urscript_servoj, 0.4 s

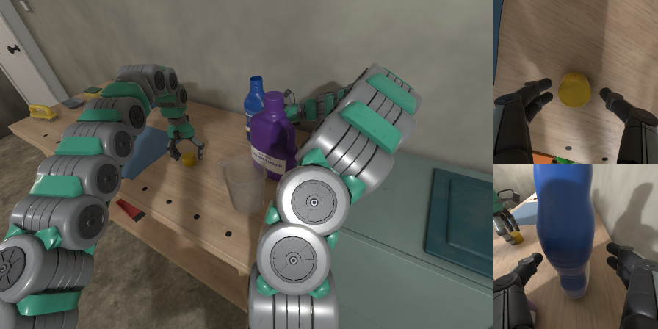R joints 22 14 20 19 46 21 -26, 736 -433 998, 71 59 -38, 64 -77 -1, 98, tips 0 -60 146, 12 53 147, -12 56 147. L joints -29 22 2 4 -1 33 89, 728 -120 916, 0 0 -100, -44 -90 0, 72, tips 0 46 145, 12 -43 147, -12 -43 147. Camera -19 -160 1483, 73 -17 -67, -30 -95 -8
servoj([0.3788, 0.2515, 0.3475, 0.3368, 0.8071, 0.3667, -0.4620]) # right
rq_move(58) # right
set_thumb([0.000, -0.060, 0.146]) # right
set_index([0.012, 0.053, 0.147]) # right
set_middle([-0.012, 0.056, 0.147]) # right
servoj([-0.4979, 0.3847, 0.0273, 0.0707, -0.0204, 0.5693, 1.5609]) # left
rq_move(110) # left
set_thumb([0.000, 0.046, 0.145]) # left
set_index([0.012, -0.043, 0.147]) # left
set_middle([-0.012, -0.043, 0.147]) # left

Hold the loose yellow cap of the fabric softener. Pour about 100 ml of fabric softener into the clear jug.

servoj([0.3327, 0.2546, 0.3510, 0.3383, 0.8308, 0.3515, -0.4733]) # right
rq_move(83) # right
set_thumb([0.000, -0.054, 0.146]) # right
set_index([0.012, 0.046, 0.147]) # right
set_middle([-0.012, 0.048, 0.147]) # right
servoj([-0.4976, 0.3820, 0.0277, 0.0786, -0.0208, 0.5608, 1.5606]) # left
rq_move(139) # left
set_thumb([0.000, 0.038, 0.145]) # left
set_index([0.012, -0.035, 0.147]) # left
set_middle([-0.012, -0.035, 0.147]) # left
